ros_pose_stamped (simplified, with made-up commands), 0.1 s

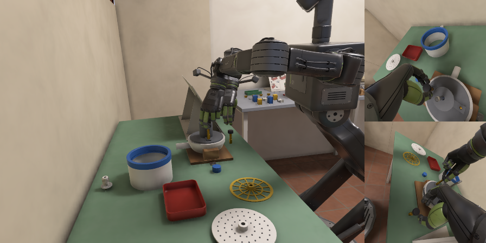R 376 -15 110, 0 1 -100, 45 90 0, 32, tips 15 23 124, 24 70 125, 6 71 125, -10 40 66, -22 39 60. L 485 115 146, 4 -22 -97, -44 -88 18, 20, tips 16 -29 125, 24 -62 125, 6 -64 124, -11 -43 56, -22 -42 51. Base. Camera 535 1030 457, 5 -95 -31, -100 -3 -7
right_pose: {position: {x: 0.3764, y: -0.0148, z: 0.1097}, orientation: {x: -0.229, y: -0.973, z: -0.002, w: 0.001}}
right_gripper: {position: 0.0319}
right_thumb: {thumb_x: 0.0148, thumb_y: 0.0235, thumb_z: 0.1241}
right_index: {index_x: 0.0242, index_y: 0.0703, index_z: 0.1254}
right_middle: {middle_x: 0.0062, middle_y: 0.0705, middle_z: 0.1254}
right_ring: {ring_x: -0.0103, ring_y: 0.0403, ring_z: 0.0659}
right_little: {little_x: -0.0218, little_y: 0.0392, little_z: 0.0596}
left_pose: {position: {x: 0.4848, y: 0.1152, z: 0.1456}, orientation: {x: 0.968, y: -0.222, z: 0.047, w: 0.104}}
left_gripper: {position: 0.0198}
left_thumb: {thumb_x: 0.0164, thumb_y: -0.0285, thumb_z: 0.1249}
left_index: {index_x: 0.0240, index_y: -0.0622, index_z: 0.1252}
left_middle: {middle_x: 0.0064, middle_y: -0.0643, middle_z: 0.1235}
left_ring: {ring_x: -0.0105, ring_y: -0.0431, ring_z: 0.0557}
left_little: {little_x: -0.0221, little_y: -0.0417, little_z: 0.0507}
base: {forward: 0.0000, left: 0.0000, turn_left: 0.000}

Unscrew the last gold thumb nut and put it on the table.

right_pose: {position: {x: 0.3763, y: -0.0147, z: 0.1096}, orientation: {x: -0.229, y: -0.973, z: -0.002, w: 0.000}}
right_thumb: {thumb_x: 0.0150, thumb_y: 0.0236, thumb_z: 0.1241}
right_index: {index_x: 0.0242, index_y: 0.0702, index_z: 0.1254}
right_middle: {middle_x: 0.0062, middle_y: 0.0707, middle_z: 0.1255}
right_ring: {ring_x: -0.0104, ring_y: 0.0400, ring_z: 0.0654}
right_little: {little_x: -0.0210, little_y: 0.0384, little_z: 0.0588}
left_pose: {position: {x: 0.4844, y: 0.1160, z: 0.1461}, orientation: {x: 0.936, y: -0.334, z: 0.054, w: 0.099}}
left_gripper: {position: 0.0282}
left_thumb: {thumb_x: 0.0158, thumb_y: -0.0231, thumb_z: 0.1249}
left_index: {index_x: 0.0240, index_y: -0.0678, index_z: 0.1252}
left_middle: {middle_x: 0.0064, middle_y: -0.0709, middle_z: 0.1240}
left_ring: {ring_x: -0.0102, ring_y: -0.0428, ring_z: 0.0557}
left_little: {little_x: -0.0215, little_y: -0.0413, little_z: 0.0512}
